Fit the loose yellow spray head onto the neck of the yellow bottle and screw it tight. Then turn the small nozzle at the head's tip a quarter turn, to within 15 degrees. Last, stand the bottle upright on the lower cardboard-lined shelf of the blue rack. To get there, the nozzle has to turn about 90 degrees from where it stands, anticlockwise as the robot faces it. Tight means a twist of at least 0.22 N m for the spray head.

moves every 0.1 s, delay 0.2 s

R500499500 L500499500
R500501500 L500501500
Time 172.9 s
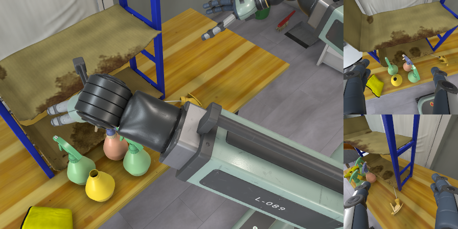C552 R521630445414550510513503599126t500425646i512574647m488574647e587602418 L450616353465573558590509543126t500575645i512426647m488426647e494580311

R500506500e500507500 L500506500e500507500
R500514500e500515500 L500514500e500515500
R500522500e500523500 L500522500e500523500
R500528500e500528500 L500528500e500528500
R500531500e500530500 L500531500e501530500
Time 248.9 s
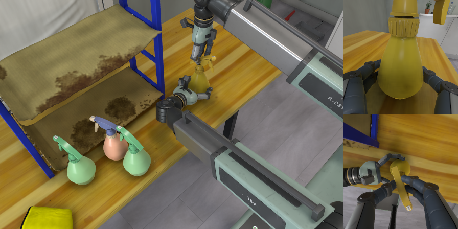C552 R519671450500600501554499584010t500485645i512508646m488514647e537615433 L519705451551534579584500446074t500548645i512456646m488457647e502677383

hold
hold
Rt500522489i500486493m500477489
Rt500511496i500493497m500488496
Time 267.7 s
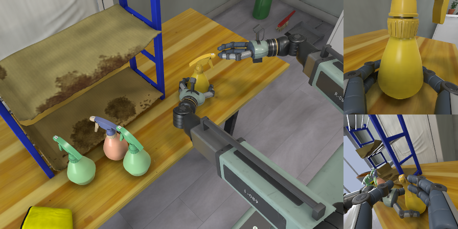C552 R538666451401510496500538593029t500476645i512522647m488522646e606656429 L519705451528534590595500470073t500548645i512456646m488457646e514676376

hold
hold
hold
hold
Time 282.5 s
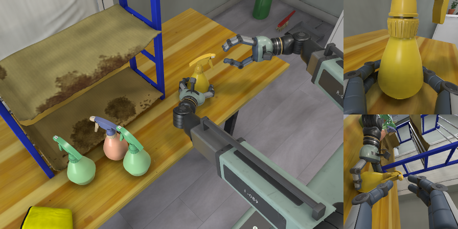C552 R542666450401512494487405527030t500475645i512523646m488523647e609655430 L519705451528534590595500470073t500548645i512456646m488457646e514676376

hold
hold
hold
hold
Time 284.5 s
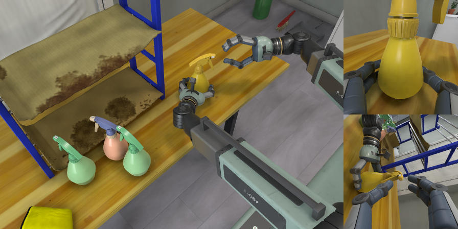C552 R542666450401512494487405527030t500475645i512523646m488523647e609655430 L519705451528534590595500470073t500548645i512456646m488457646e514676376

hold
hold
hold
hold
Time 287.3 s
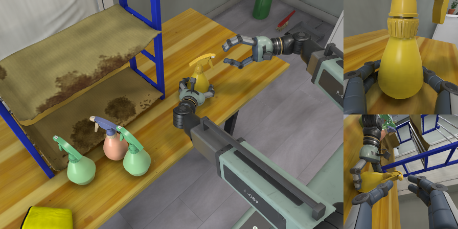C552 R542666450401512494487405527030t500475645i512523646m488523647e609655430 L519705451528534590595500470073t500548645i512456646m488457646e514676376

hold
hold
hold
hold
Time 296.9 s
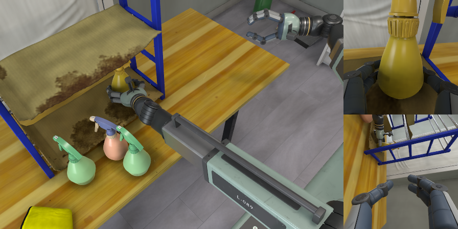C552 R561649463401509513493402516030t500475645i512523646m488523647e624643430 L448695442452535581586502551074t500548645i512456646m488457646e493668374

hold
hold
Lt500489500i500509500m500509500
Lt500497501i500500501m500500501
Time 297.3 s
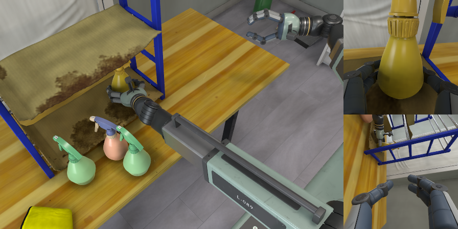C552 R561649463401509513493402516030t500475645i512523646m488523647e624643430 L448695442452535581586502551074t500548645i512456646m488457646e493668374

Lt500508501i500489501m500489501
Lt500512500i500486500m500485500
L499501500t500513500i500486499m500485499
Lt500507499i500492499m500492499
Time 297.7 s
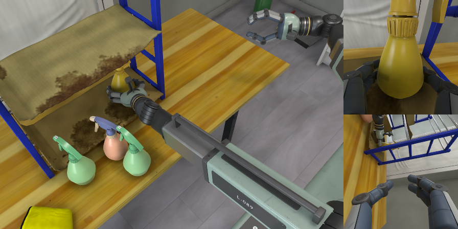C552 R561649463401509513493402516030t500475645i512523646m488523647e624643430 L448695442452535581586502551083t500551646i512451647m488452648e493668374

Lt500502500i500497500
hold
hold
hold
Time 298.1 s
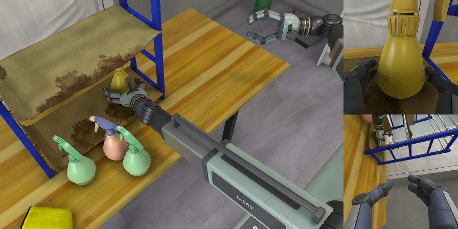C552 R561649463401509513493402516030t500475645i512523646m488523647e624643430 L448695442452535581586502551102t500560646i512440647m488441647e493669374

L501499498
L503499496
L506499491
L510499485
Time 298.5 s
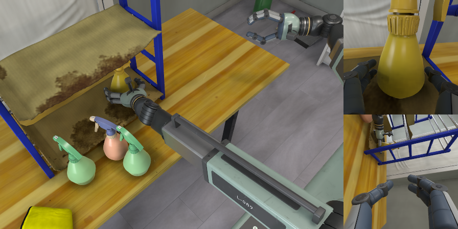C552 R561649463401509513493402516030t500475645i512523646m488523647e624643430 L448695441452535581586502551102t500560646i512441647m488441647e493669374

L513498479
L515497475
L518494471
L520488468
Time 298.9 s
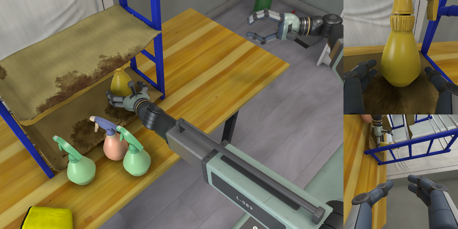C552 R561649463401509513493402516030t500475645i512523646m488523647e624643430 L452695435452535581586502551102t500560646i512441647m488441647e497668368

L523481464
L524475462
L523475464
L518479472
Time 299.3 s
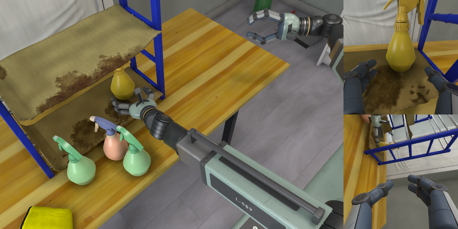C552 R561649463401509513493402516030t500475645i512523646m488523647e624643430 L459690423452535581586502551102t500560646i512441647m488441647e505663356

L511486482
L505493491
hold
hold
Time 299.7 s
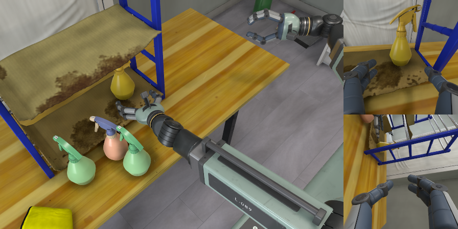C552 R561649463401509513493402516030t500475645i512523646m488523647e624643430 L464684415452535581586502551102t500560646i512441647m488441647e510658348

hold
hold
hold
hold
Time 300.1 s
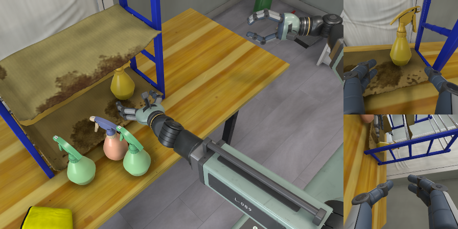C552 R561649463401509513493402516030t500475645i512523646m488523647e624643430 L464684415452535581586502551102t500560646i512441647m488441647e510658348

hold
hold
hold
hold
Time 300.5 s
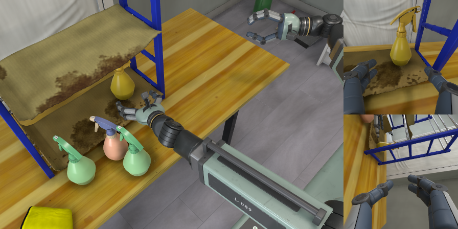C552 R561649463401509513493402516030t500475645i512523646m488523647e624643430 L464684415452535581586502551102t500560646i512441647m488441647e510658348

hold
hold
L500499500
hold
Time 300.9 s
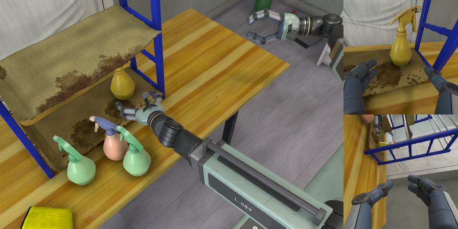C552 R561649463401509513493402516030t500475645i512523646m488523647e624643430 L464684415452535581586502551102t500560646i512441647m488441647e510658348

hold
hold
hold
hold
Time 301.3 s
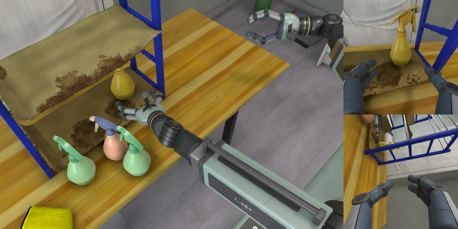C552 R561649463401509513493402516030t500475645i512523646m488523647e624643430 L464684415452535581586502551102t500560646i512441647m488441647e510658348

hold
hold
hold
hold
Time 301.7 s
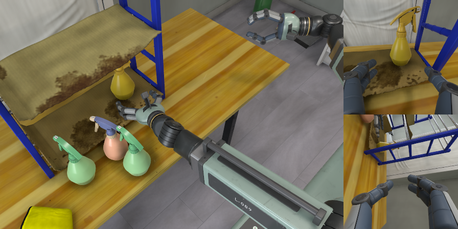C552 R561649463401509513493402516030t500475645i512523646m488523647e624643430 L464684415452535581586502551102t500560646i512441647m488441647e510658348

hold
hold
hold
hold
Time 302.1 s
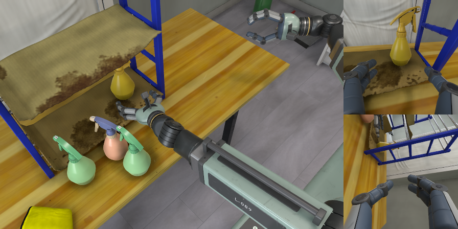C552 R561649463401509513493402516030t500475645i512523646m488523647e624643430 L464684415452535581586502551102t500560646i512441647m488441647e510658348

hold
hold
hold
hold
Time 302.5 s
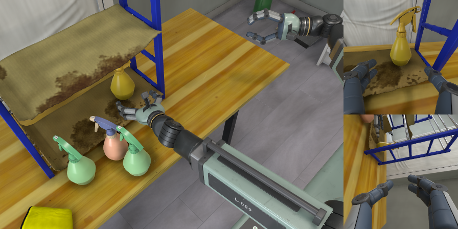C552 R561649463401509513493402516030t500475645i512523646m488523647e624643430 L464684415452535581586502551102t500560646i512441647m488441647e510658348

hold
hold
hold
hold
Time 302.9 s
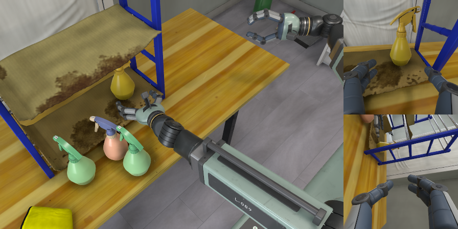C552 R561649463401509513493402516030t500475645i512523646m488523647e624643430 L464684415452535581586502551102t500560646i512441647m488441647e510658348

hold
hold
hold
hold
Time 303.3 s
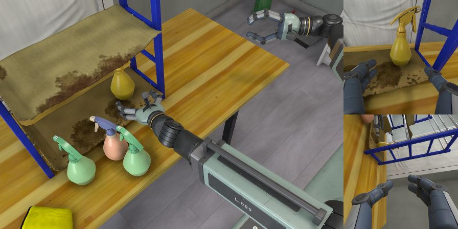C552 R561649463401509513493402516030t500475645i512523646m488523647e624643430 L464684415452535581586502551102t500560646i512441647m488441647e510658348

hold
hold
hold
hold
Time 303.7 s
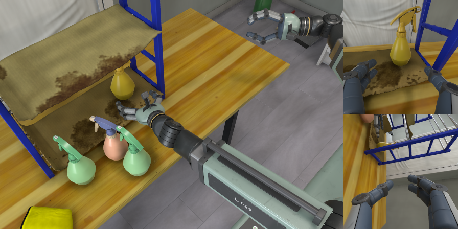C552 R561649463401509513493402516030t500475645i512523646m488523647e624643430 L464684415452535581586502551102t500560646i512441647m488441647e510658348

hold
hold
hold
hold
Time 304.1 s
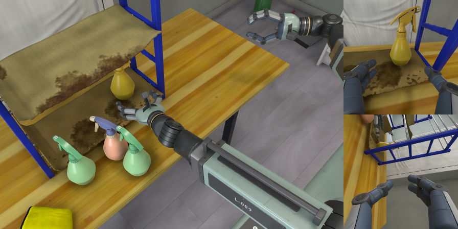C552 R561649463401509513493402516030t500475645i512523646m488523647e624643430 L464684415452535581586502551102t500560646i512441647m488441647e510658348

hold
hold
hold
hold
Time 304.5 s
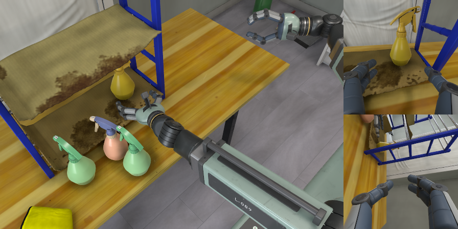C552 R561649463401509513493402516030t500475645i512523646m488523647e624643430 L464684415452535581586502551102t500560646i512441647m488441647e510658348

done
